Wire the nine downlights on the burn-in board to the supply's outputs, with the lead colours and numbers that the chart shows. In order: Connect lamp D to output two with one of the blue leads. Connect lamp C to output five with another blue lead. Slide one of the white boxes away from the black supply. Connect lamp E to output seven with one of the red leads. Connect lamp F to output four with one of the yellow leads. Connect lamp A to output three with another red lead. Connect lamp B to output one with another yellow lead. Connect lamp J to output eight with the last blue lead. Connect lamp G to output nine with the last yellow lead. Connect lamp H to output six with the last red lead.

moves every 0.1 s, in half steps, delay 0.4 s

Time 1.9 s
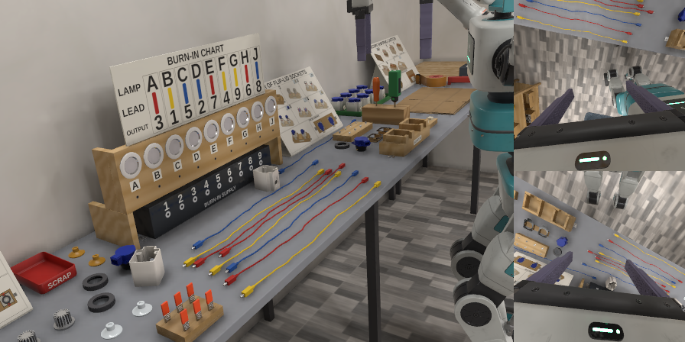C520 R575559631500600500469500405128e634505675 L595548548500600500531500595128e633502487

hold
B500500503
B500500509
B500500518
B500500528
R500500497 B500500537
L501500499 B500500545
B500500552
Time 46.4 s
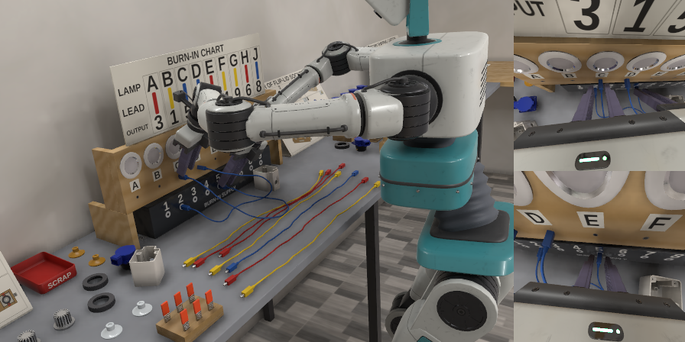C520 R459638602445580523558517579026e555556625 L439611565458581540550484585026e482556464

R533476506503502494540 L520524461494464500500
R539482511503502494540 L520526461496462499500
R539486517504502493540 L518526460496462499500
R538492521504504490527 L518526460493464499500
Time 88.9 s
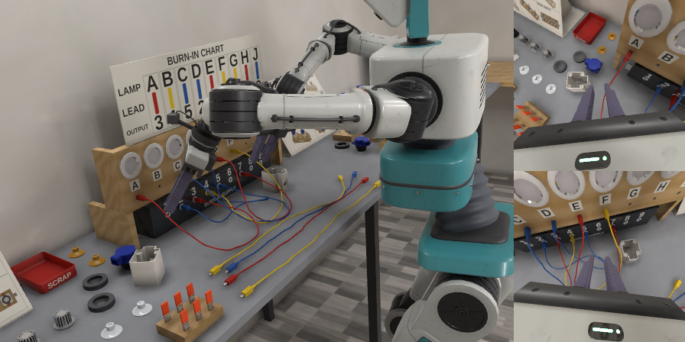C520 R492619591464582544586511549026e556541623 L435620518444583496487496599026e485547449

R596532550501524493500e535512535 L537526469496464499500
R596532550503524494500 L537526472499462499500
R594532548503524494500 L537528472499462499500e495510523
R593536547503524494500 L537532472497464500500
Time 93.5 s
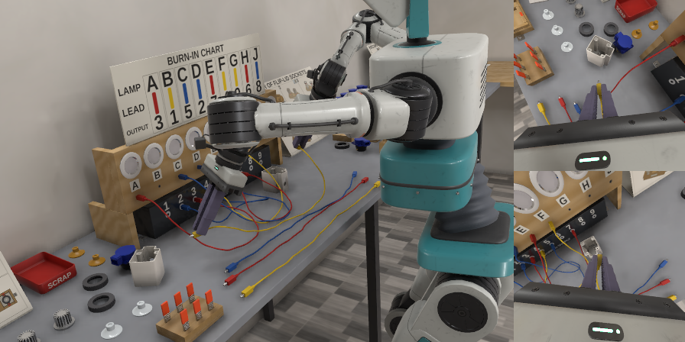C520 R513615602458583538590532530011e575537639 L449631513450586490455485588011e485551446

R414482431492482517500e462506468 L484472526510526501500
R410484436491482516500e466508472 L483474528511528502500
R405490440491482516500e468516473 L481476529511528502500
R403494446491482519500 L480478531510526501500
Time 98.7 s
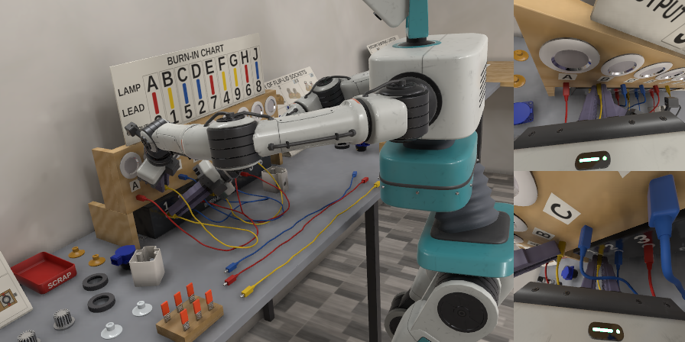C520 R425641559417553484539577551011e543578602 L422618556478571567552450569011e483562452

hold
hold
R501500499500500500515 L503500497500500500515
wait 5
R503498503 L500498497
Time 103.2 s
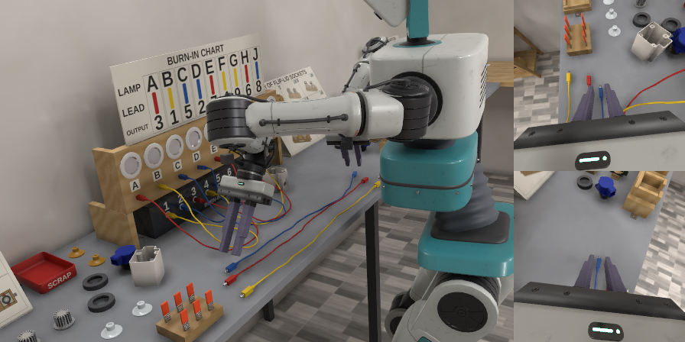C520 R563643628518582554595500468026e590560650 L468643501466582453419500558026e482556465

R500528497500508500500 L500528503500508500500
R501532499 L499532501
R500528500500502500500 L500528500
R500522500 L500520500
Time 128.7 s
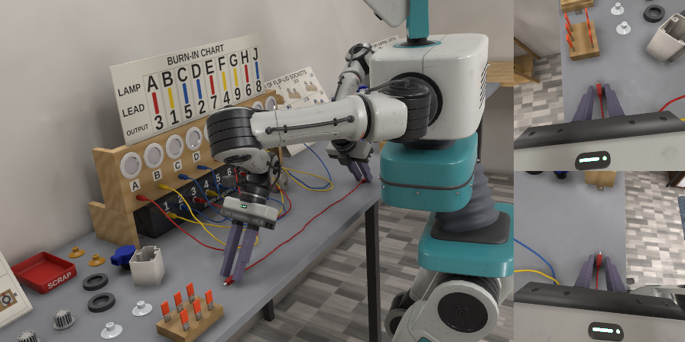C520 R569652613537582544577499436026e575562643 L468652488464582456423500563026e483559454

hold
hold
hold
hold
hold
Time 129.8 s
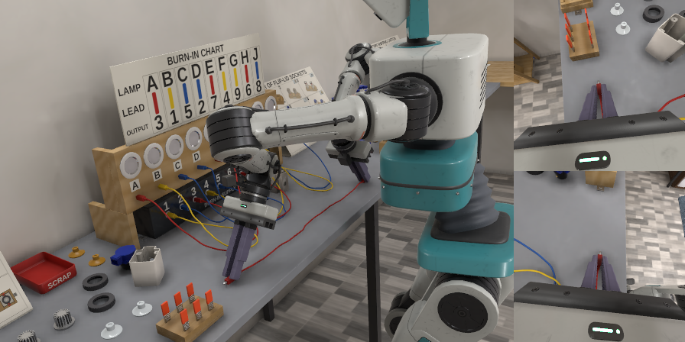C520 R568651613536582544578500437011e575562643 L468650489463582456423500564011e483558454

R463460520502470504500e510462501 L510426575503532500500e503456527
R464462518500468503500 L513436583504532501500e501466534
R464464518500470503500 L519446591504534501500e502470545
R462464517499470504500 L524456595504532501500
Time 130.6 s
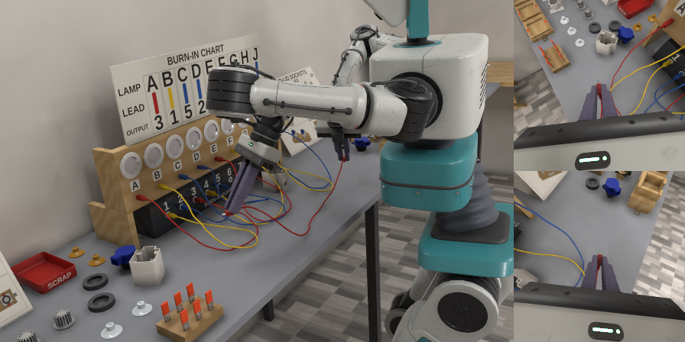C520 R553634621513583553596503471011e580548644 L471620516449583479456496590011e484541462

R460466517499470504500 L530480603504532501500
R458468519500470506500 L527480604504532501500
R457470520500470506500 L520482605506532500500
R454472520499470504500 L513484607506534500500e516496547
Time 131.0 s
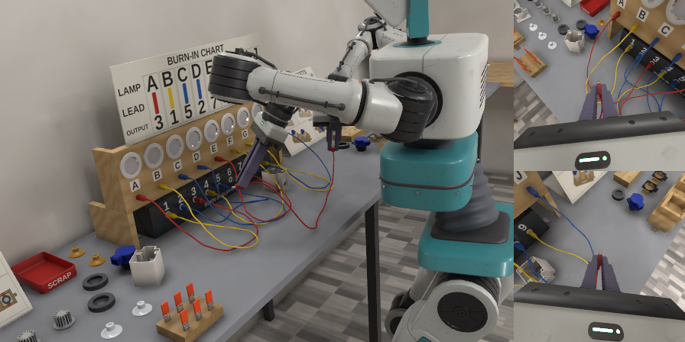C520 R544625625496584554600506497011e588542646 L478613541445584496481492598011e486537479

R450476522499468504500 L500488606506536500500
R449478523500468503500 L489490607507536501500
R447480525502470504500e530496506 L475494602507536501500
R446482526500470506500 L466498599507536501500
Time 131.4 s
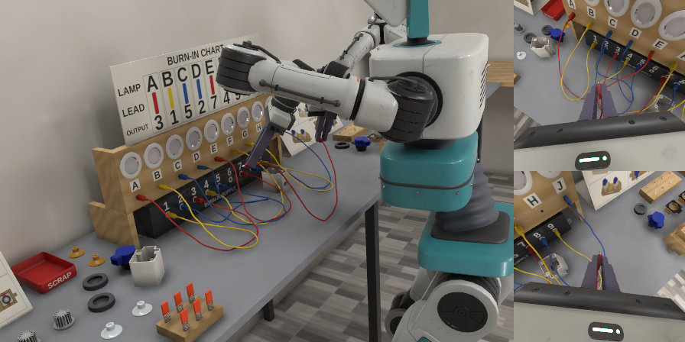C520 R535618629481584551598510520011e596540649 L483609564446584511505490599011e489536492

R443482526499470504500 L460502597507536501500
R443484526499470504500 L460512591507536501500
R444490525500470506500 L463540572504530501500
R443494524500468506500 L470570551504524501500
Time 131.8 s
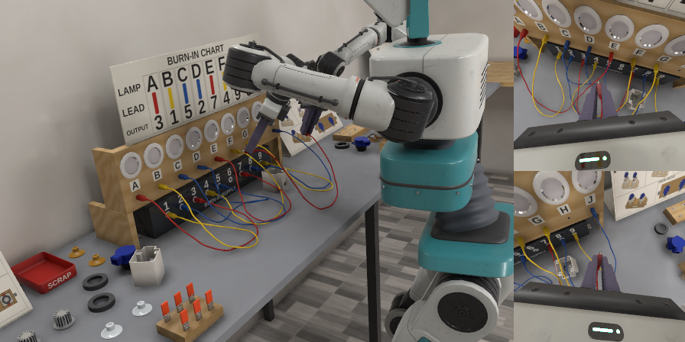C520 R525614633470583546591511540011e601540650 L481607584450583526528487595011e490538497

R444502525499470504500 L479592529504516501500
R447512525499472504500 L485600513503510500500
R455524519500476503500 L493592507501506501500
R465534514500482503500e489510500 L499578507
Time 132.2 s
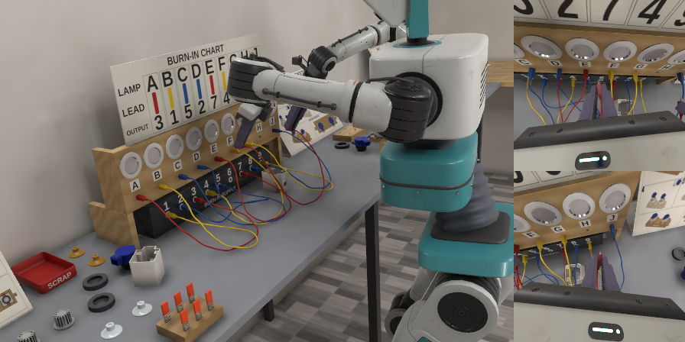C520 R511610640456582536577515562011e606542651 L472613605460582541553484583011e491549504

R475534510500488503500 L500558508
R483526506500490503500 L502542507
R492514503 L503522503
hold
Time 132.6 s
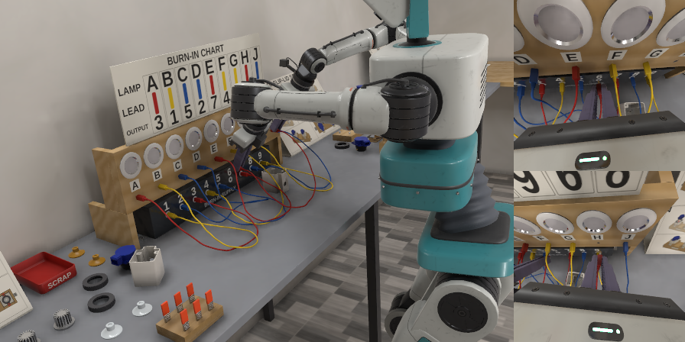C520 R500614644448582526563516576011e604545651 L470633609462581545559483579011e491561506

hold
hold
R497500503 L494500503501500499500
R492498506 L490500507
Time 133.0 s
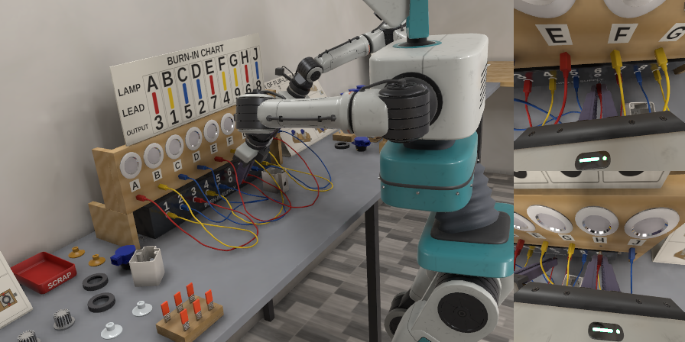C520 R496619646446581522559517579011e603547651 L470641610462581546559483579011e492564508

R490498507 L488502508
R490500507 L489500509
R490500507 L492498509
R490500507 L490500507
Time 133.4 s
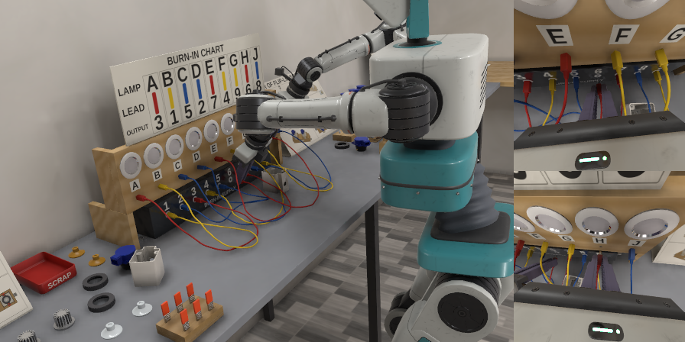C520 R496618646446581523559517579011e603547651 L469641611463581546559482579011e492564508

R489500509 L489500509
R488500510 L485500511
R485500513 L484500512
R481500515 L481502515
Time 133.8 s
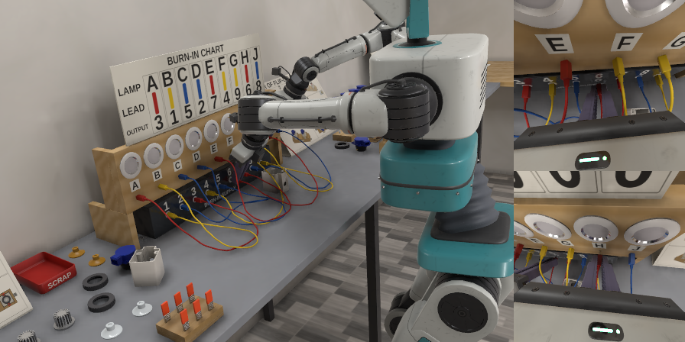C520 R493618648446581522559517579011e601547651 L467641612463581546559482579011e493565509

R479500516 L478502515
R479502516 L479502516
R485500513
hold
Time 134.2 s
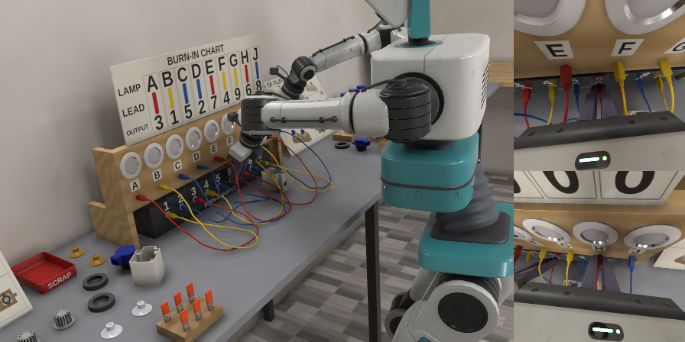C520 R492618649447582522559517579011e599547651 L466641613463581545559483579011e494566511

hold
R490500507 L488502508
R496500504 L494502503
R500500500 L499502501
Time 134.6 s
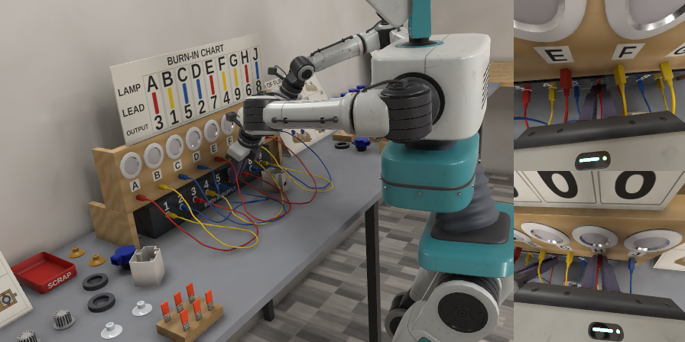C520 R492618649447582522559517579011e598547651 L465641614464582545559483579011e495566512

R504500498 L501502499
hold
L501500499
hold
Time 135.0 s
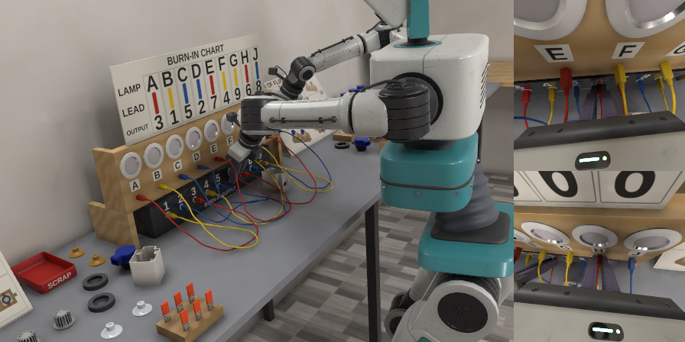C520 R492618649446581522559517579011e599547651 L465641614463581546559482579011e494566511

hold
R504500498500500500515 L501500499500500500515
hold
hold
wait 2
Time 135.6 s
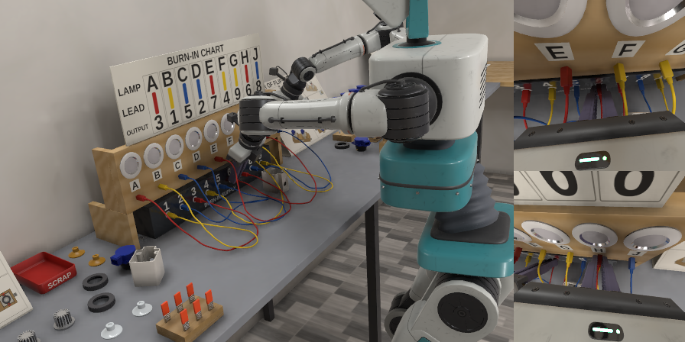C520 R492618649445581523558518579011e600547651 L465641614463580546559482579011e493566510

hold
R504494498 L504492496
R511482494 L509478487
R526468489 L517458475
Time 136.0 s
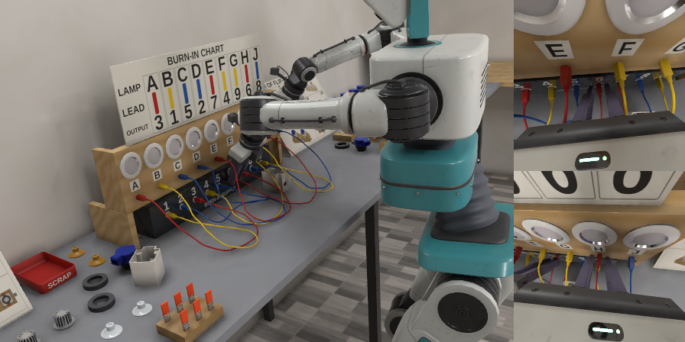C520 R492618649445581523559518579026e600547651 L466641613463580546559482579026e493566510

R542456484 L528438466
R560462479e552490502 L535424456
R578482477e567498501 L539420449499500499500
R587500477 L540426442
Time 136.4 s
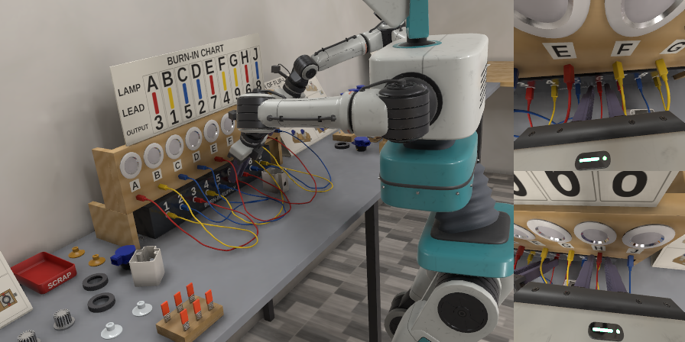C520 R495615648445581523558518579026e604546651 L468636611463580546559482579026e491562507

R590512476 L544440432
R585516478499502499540 L545460422499500499540
R578516480499502499540 L543480415499500499540
R567514483500500497540 L536496425499500499540
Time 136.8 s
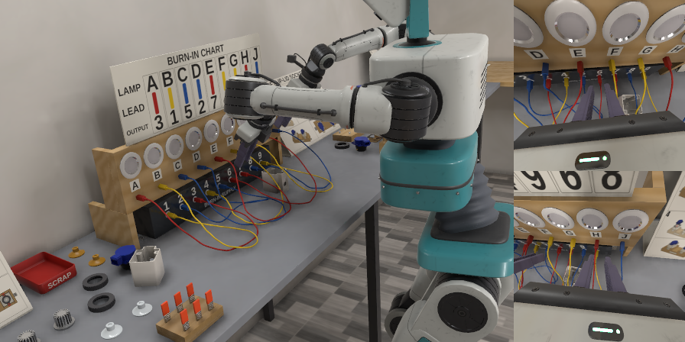C520 R511610643445580523558518579026e619547652 L476619600463580547559482579026e487550496

R549512488501500499540 L525502444499500499540
R528506493500500500540 L516502465499500499540
R511504497499500499522 L507502487497500500525
L501502499
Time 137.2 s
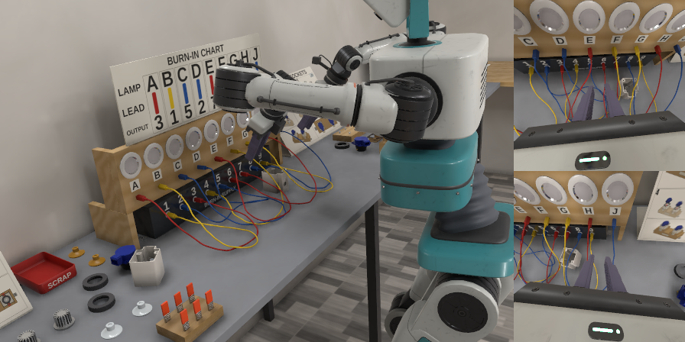C520 R527612639445581523559518579026e632553651 L484613584463580547559482579026e485545485

hold
hold
hold
hold
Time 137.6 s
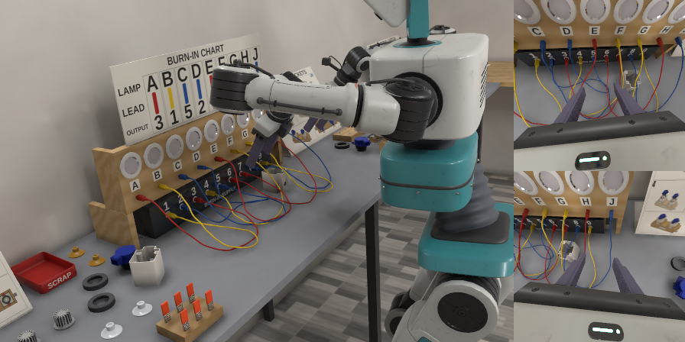C520 R532613638445581523559518579066e639557650 L487614578463581546559482579080e484544479

hold
hold
hold
hold
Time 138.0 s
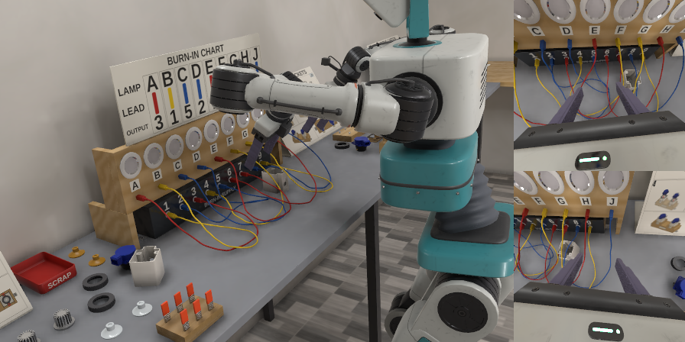C520 R532613638446581523559518579080e639557650 L487614578463581546559483579081e484544479

hold
hold
hold
hold
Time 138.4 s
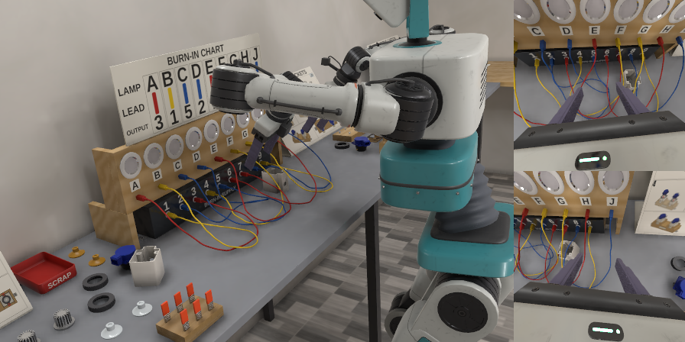C520 R532613638446581523559518579080e639557650 L487614578463581546559483579081e484544480

hold
hold
hold
hold
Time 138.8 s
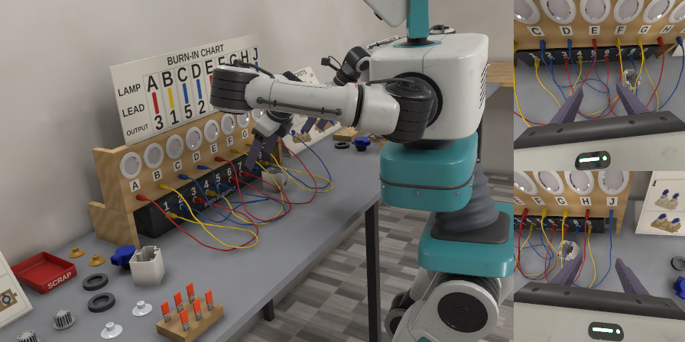C520 R532613638446581523559518579080e639557650 L487614578463581546559483579081e484544480

done
